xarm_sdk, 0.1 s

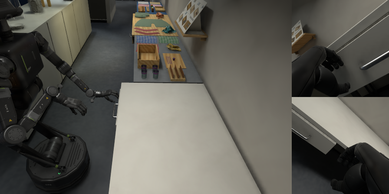R 343 -128 887, 18 0 -98, 98 2 18, 42, tips 15 18 124, 21 75 125, 4 76 125, -12 76 122, -27 78 109. L 539 225 719, 74 0 -67, -67 0 -74, 42, tips 15 -18 124, 21 -75 125, 4 -75 125, -12 -75 121, -28 -78 110. Base. Camera 707 -1052 1731, 6 79 -61, 100 -4 4
right.set_servo_cartesian([343.2, -127.6, 887.3, 169.9, 0.2, 91.3])
right.set_gripper_position(373)
right.move_thumb(14.9, 18.1, 124.3)
right.move_index(20.9, 75.0, 125.4)
right.move_middle(4.1, 75.5, 125.0)
right.move_ring(-12.5, 75.9, 121.9)
right.move_little(-27.4, 77.9, 109.1)
left.set_servo_cartesian([538.8, 225.3, 719.3, -132.0, -0.2, -90.1])
left.set_gripper_position(370)
left.move_thumb(15.3, -18.5, 124.3)
left.move_index(20.9, -75.0, 125.1)
left.move_middle(4.0, -75.4, 125.4)
left.move_ring(-12.3, -75.3, 121.3)
left.move_little(-27.8, -77.9, 109.6)
base.move(0.0, 0.0, 0.0)

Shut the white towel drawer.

right.set_servo_cartesian([343.6, -127.6, 887.1, 169.8, 0.2, 91.3])
right.set_gripper_position(372)
right.move_thumb(15.0, 17.7, 124.3)
right.move_index(20.9, 74.9, 125.4)
right.move_middle(4.1, 75.6, 124.9)
right.move_ring(-12.4, 75.9, 121.9)
right.move_little(-27.3, 77.9, 109.1)
left.set_servo_cartesian([543.6, 226.2, 719.9, -132.2, -0.2, -90.2])
left.set_gripper_position(380)
left.move_thumb(15.2, -18.7, 124.3)
left.move_index(21.0, -75.7, 124.9)
left.move_middle(4.1, -78.3, 126.0)
left.move_little(-27.9, -78.0, 109.5)
base.move(-0.1, -0.1, 0.0)
